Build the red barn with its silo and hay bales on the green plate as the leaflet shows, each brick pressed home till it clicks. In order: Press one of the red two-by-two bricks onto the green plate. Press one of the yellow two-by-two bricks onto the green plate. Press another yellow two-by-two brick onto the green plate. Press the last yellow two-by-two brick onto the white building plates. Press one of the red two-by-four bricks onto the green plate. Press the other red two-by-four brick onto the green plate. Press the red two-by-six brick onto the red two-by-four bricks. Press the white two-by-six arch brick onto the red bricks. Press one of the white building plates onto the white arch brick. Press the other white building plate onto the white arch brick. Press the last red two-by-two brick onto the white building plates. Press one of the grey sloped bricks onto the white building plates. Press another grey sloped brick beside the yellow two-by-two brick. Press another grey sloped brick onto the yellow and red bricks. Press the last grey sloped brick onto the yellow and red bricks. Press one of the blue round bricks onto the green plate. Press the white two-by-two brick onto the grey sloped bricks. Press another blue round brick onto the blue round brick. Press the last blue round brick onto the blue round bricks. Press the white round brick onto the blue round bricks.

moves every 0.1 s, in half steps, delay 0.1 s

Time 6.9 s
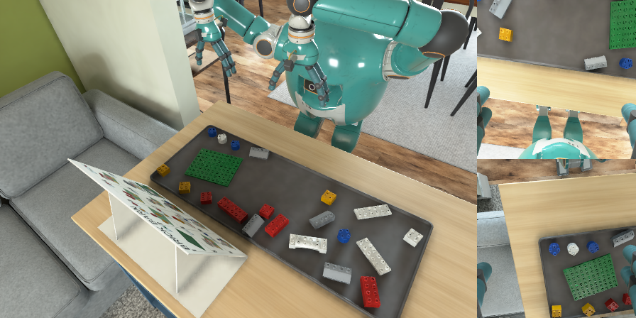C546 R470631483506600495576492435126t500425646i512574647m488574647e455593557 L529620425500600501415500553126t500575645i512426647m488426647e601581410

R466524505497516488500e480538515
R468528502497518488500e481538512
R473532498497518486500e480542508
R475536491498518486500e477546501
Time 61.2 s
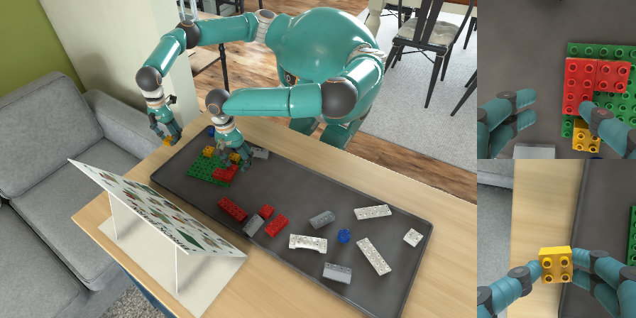C546 R427677447500600500591500458025t500479645i512520646m488521646e446619520 L484679418512599494410513542042t500531647i512472647m488472647e549611402

L500474500t500499499
L500492500
Lt500500499
hold
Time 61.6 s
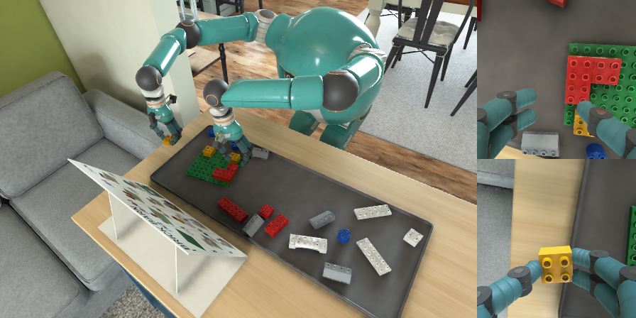C546 R427677447500600500591500458025t500479645i512520646m488521646e446619520 L484673418513599494411514542040t500529646i512472647m488472647e549607403

L501500497500498500500t500503500i500497500m500497500
L507496486501492502500t500512500i500488500m500488500
L516490470501480502500t500518500i500482500m500482500
L531492444502462504500
L546496418502446506500
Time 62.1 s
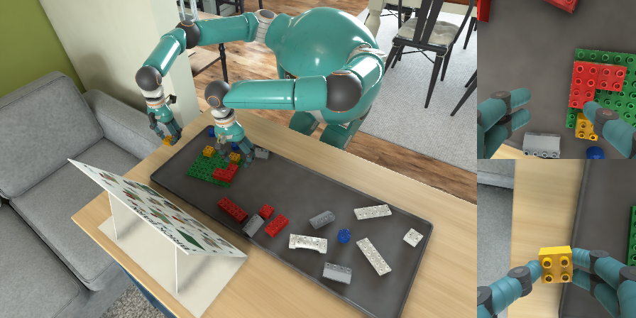C546 R427677447500600500591500458025t500479645i512520646m488521646e446619520 L486672415512599495408513536059t500539646i512463647m488463647e552607401

L558500398501434508500
L563504390499428509500e581502471
L564508387497426510500m500499500e579502476
L563510390497426508500e570506482
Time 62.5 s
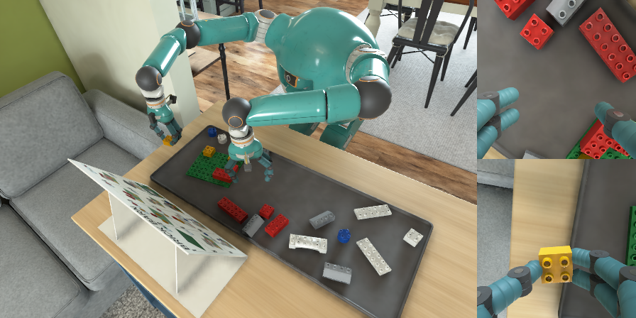C546 R427677447500600500591500458025t500479645i512520646m488521646e446619520 L497671394508600501401508490076t500547646i512454647m488454647e567608395

L560516398497432508500
L552522410496440506500
L537524433495456504500
L523526460496474502500
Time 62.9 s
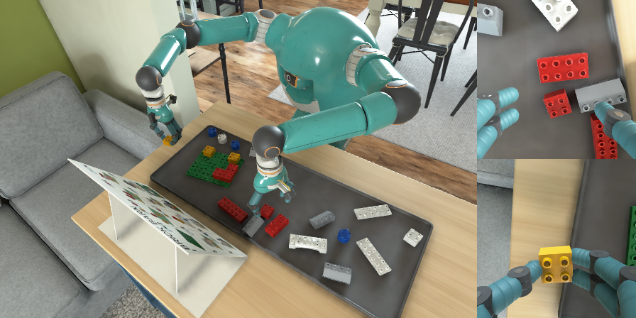C546 R427677447500600500591500458025t500479645i512520646m488521646e446619520 L509675372501600501418502443076t500547646i512454647m488454647e580610391

L509516481498488501500
L502506495
hold
hold
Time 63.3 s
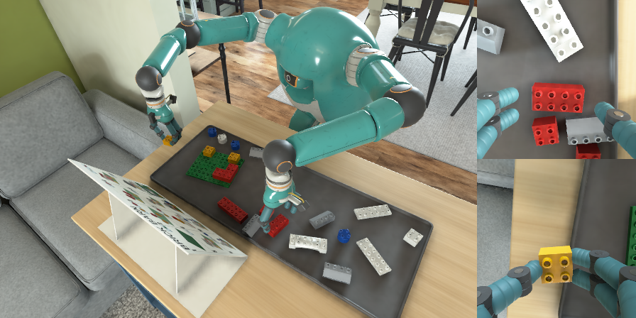C546 R427677447500600500591500458025t500479645i512520646m488521646e446619520 L512678366500600500426500433076t500547646i512454647m488454647e583612390

hold
hold
L494508502
L491518504
L493522503
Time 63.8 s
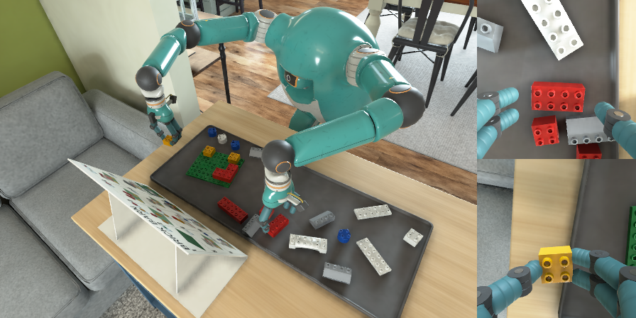C546 R427677447500600500591500458025t500479645i512520646m488521646e446619520 L511679367500600500426500433076t500547646i512454647m488454647e582612390

L496520502
L500520500
L500522500
L500514500
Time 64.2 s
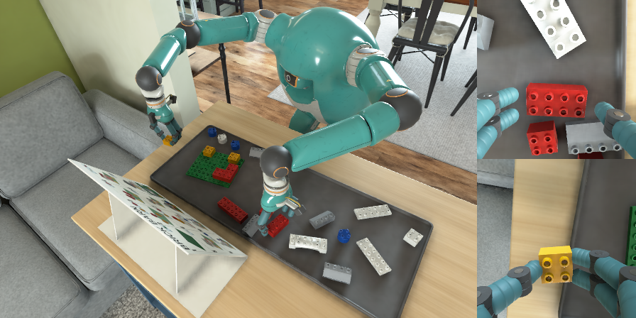C546 R427677447500600500591500458025t500479645i512520646m488521646e446619520 L510684367500600500426500433076t500547646i512454647m488454647e581614390

hold
L500500500
hold
Lt500496500i500503500m500504500
L500502500t500495500i500504500m500505500
L500504500
